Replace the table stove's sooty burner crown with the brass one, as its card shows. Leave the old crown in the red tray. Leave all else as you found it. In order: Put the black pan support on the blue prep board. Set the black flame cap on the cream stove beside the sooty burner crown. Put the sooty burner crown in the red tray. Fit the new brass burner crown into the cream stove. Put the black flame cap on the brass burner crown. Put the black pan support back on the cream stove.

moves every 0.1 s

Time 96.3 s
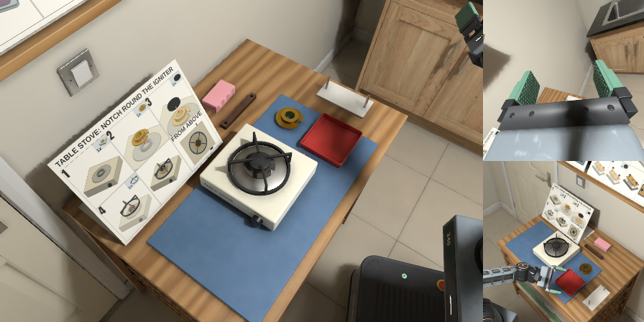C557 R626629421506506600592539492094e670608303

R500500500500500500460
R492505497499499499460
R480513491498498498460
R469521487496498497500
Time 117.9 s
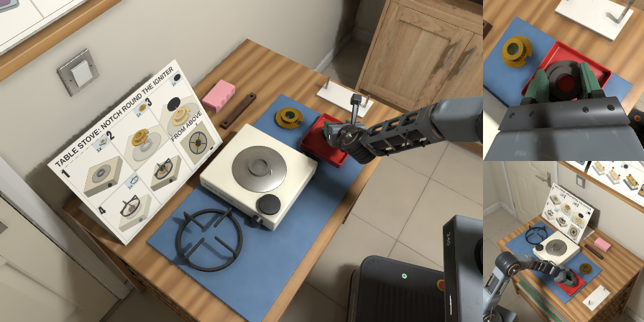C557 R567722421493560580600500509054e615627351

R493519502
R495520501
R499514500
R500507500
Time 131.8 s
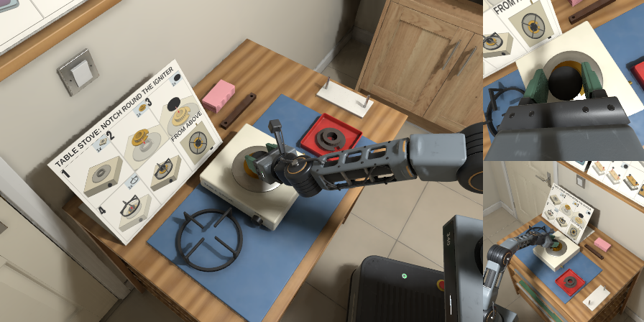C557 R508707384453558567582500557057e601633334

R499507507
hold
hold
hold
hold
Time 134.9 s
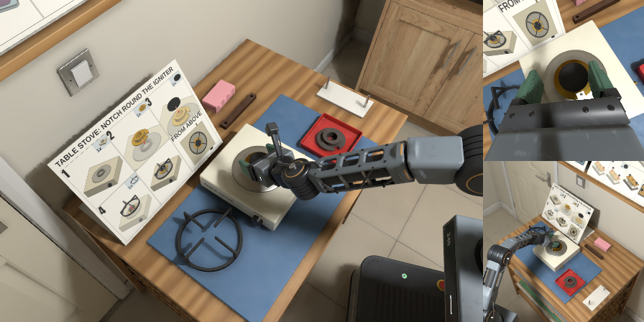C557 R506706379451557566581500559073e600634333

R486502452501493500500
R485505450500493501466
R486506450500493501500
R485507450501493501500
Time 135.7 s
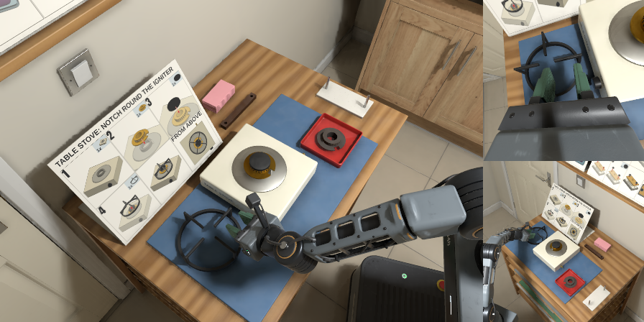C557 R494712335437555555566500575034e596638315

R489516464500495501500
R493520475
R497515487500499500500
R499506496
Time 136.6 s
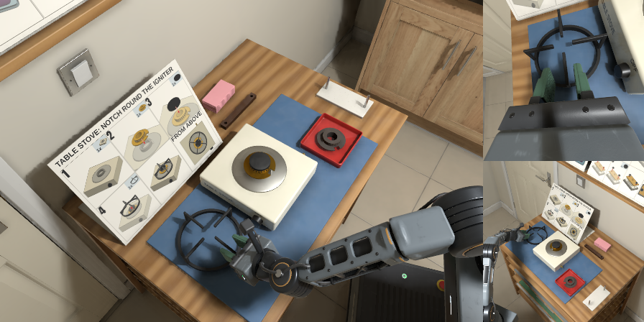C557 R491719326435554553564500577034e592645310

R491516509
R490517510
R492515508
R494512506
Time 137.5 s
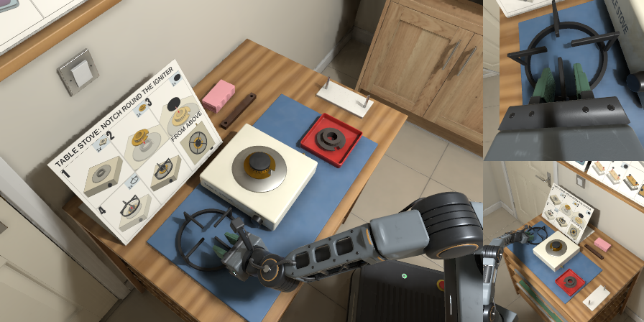C557 R486728331435554553564500577034e587654312

hold
hold
hold
hold
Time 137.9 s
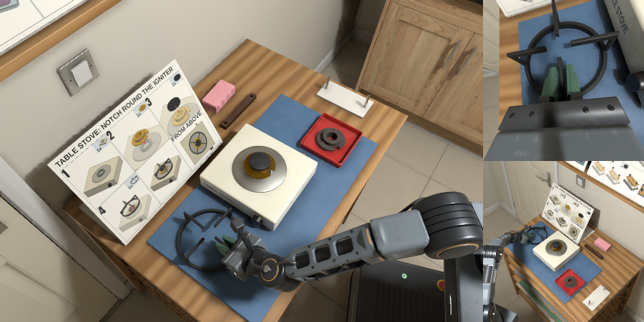C557 R486728331435554553564500577009e587654312

hold
R500500500
R500499500
R500495500
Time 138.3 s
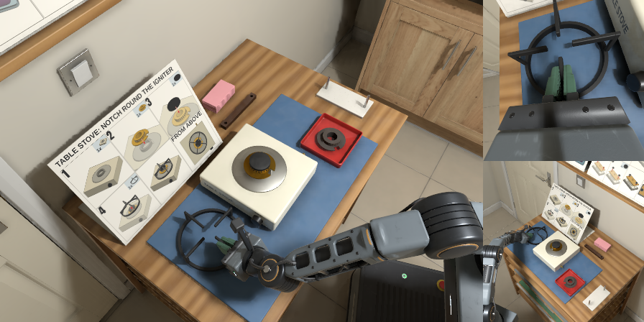C557 R486728331435555553564500577006e587654312

R500490500
R500481500
R500474500
R499474500
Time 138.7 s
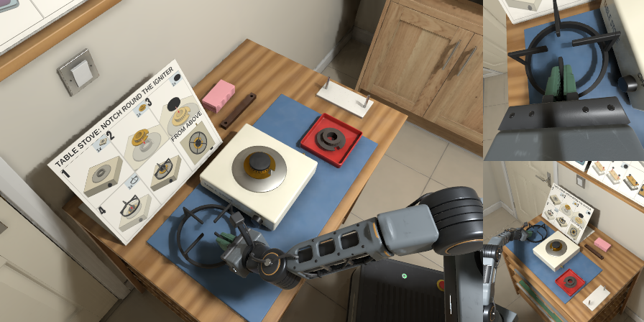C557 R486720331436555553564500577006e589649313

R499478500
R499485500
hold
hold
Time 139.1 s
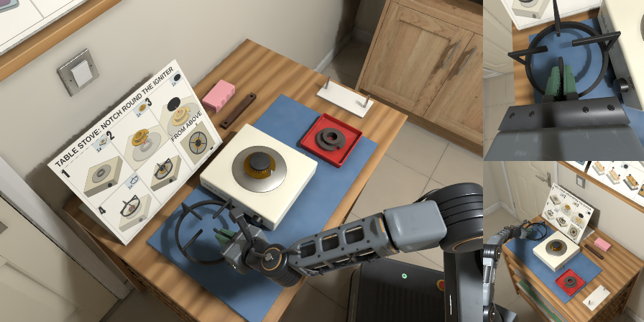C557 R486716331436555553564500577006e590647313

R502486502501500501500
R504472507
R510467516501502502500
R514471524501505501500
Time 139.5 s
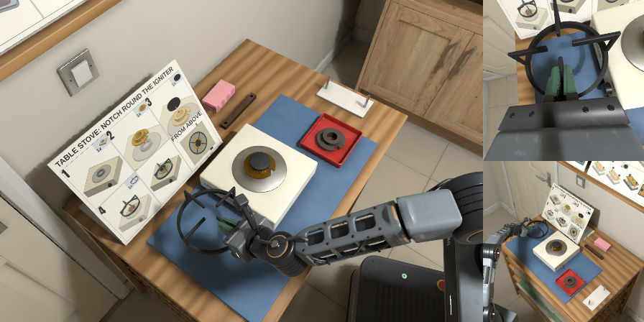C557 R489706335436554555565500576006e594640314

R514478526501510501500
R514485524501515501500
R515490524501518501500
R517491528500518501500
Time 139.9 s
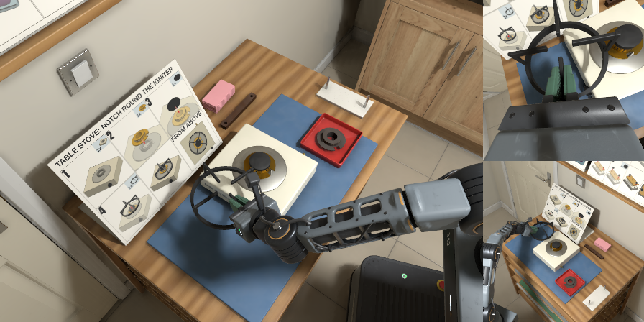C557 R495700347451554568581500558006e596637317

R520492532500518501500
R521492533501518500500
R519495529501518500500
R517498526501517501500
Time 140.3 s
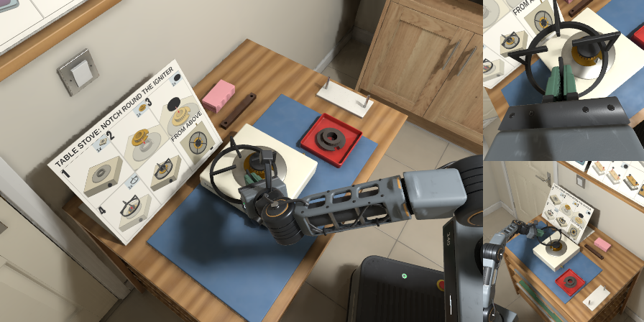C557 R504697360471555579594500534006e596637320

R515502523501516501500
R515506522501515500500
R514515521501509500500
R512523520
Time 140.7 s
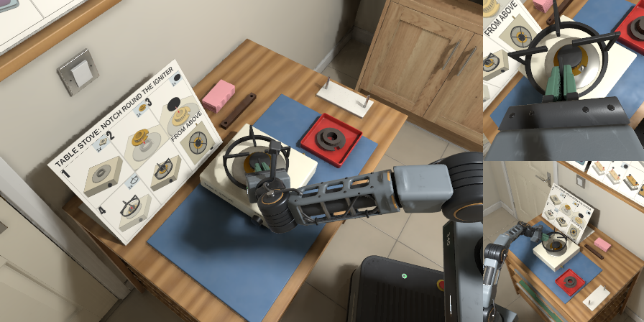C557 R510702370485555582599501517006e594640324

R509525513
R504521505
R501511500
R500503499
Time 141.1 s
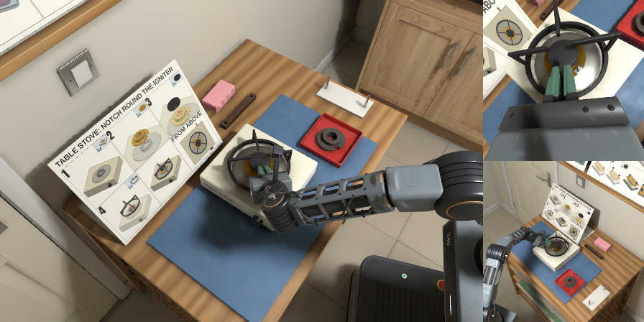C557 R511710373485555582598501517006e593643326

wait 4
R500498500
hold
hold
hold
R501500500
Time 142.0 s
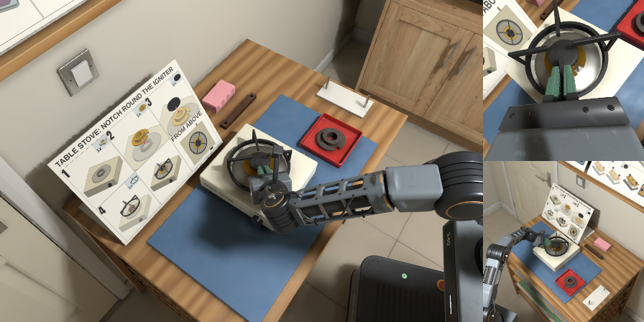C557 R511710373485555582598501517006e593643326

R501501500
R501503500
R501504500
R501504500
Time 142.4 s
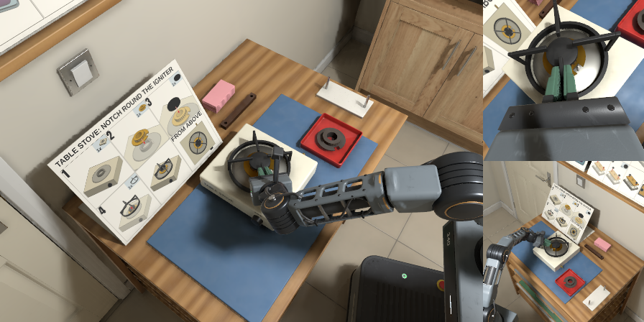C557 R512712373485555582598501517006e592643326

R500504499
R500504499
R500502500501500500500
R500499500
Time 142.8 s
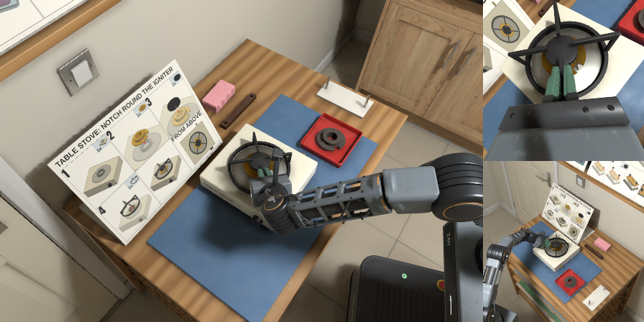C557 R512713373485555583598500517006e592644326

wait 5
R500500500500500500520
hold
hold
hold
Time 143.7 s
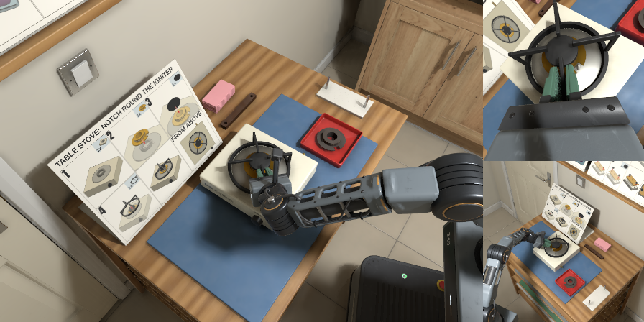C557 R512713373485554583598500517017e592644326

hold
hold
R500499500
R500491500
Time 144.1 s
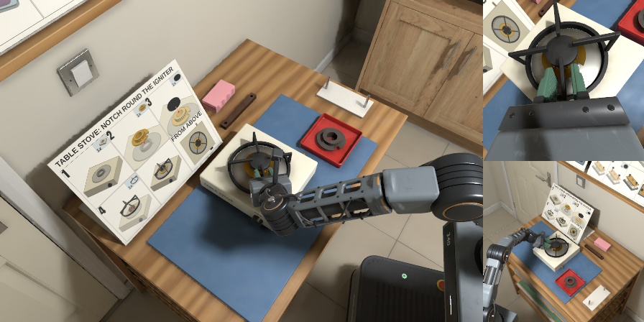C557 R512713373485555583598500517026e592644326

R500480500
R502469500
R504462499500500500540
R513463496500500500540
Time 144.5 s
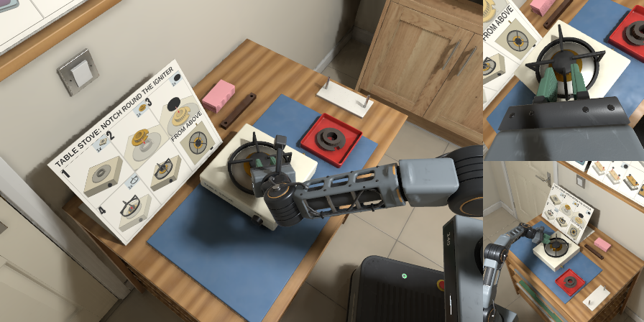C557 R513698372485555583598500517026e596638325

R524470491500500500540
R532481489500500500540
R535493488500501500540
R532500489500501499540
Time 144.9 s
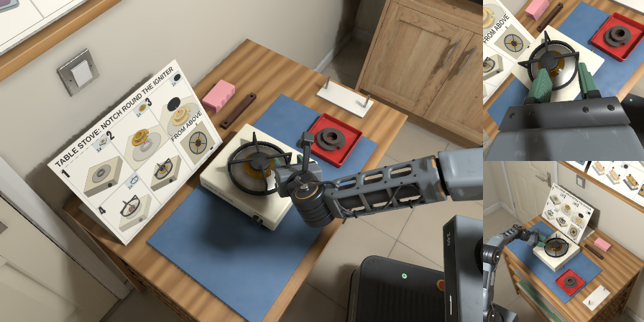C557 R527692368485554583598500517051e607625323

R527501491500500499540
R517500494500500500539
R506500498
hold
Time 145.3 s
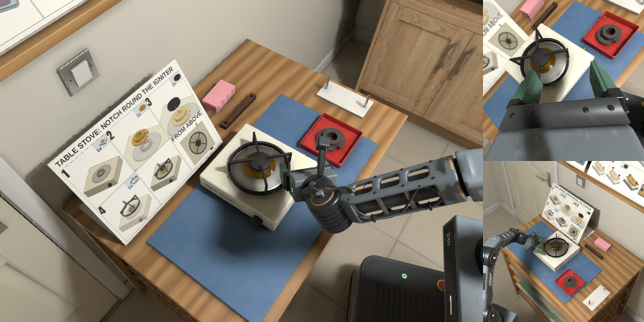C557 R533692366485554583598500518087e613621322

hold
hold
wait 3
R500501500
hold
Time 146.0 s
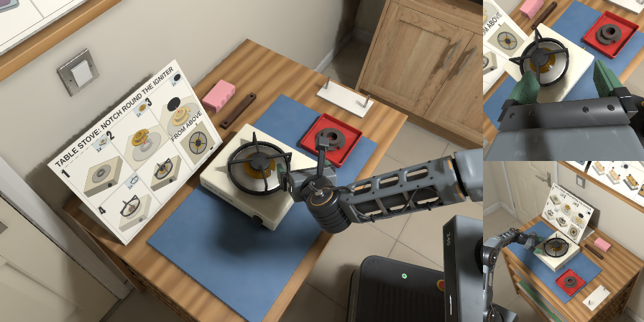C557 R533692366485554583598500517094e612621322

hold
hold
hold
hold
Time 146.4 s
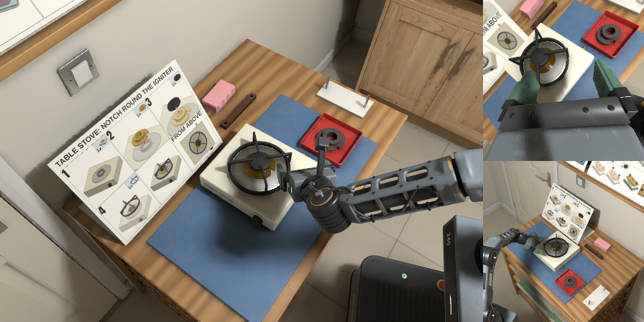C557 R533692366485554583598500517094e612621322

hold
hold
hold
hold
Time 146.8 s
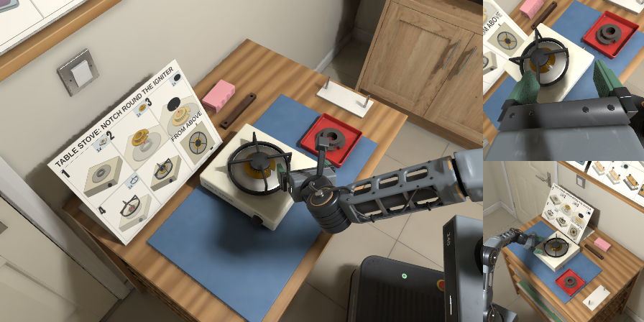C557 R533692366485554583598500517094e612621322

done
